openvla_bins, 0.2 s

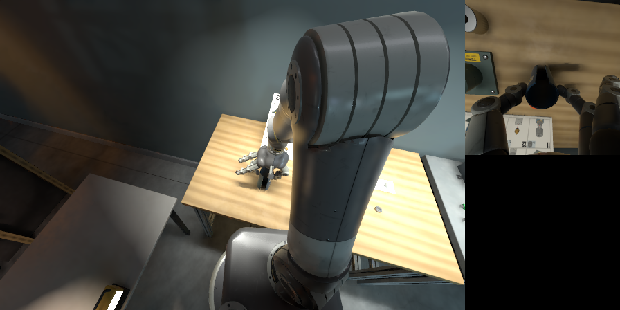R 144 79 795, -3 57 82, -96 -23 13, 53, tips 0 -40 176, 30 116 165, 0 36 178, -30 119 162. Base. Head 4 55. Camera 1606, 0 -58 -82

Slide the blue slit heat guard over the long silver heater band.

128 128 128 128 128 128 64 128 129 128 128 125 131 128 127 128 128 123 132 128 128 128 128 128
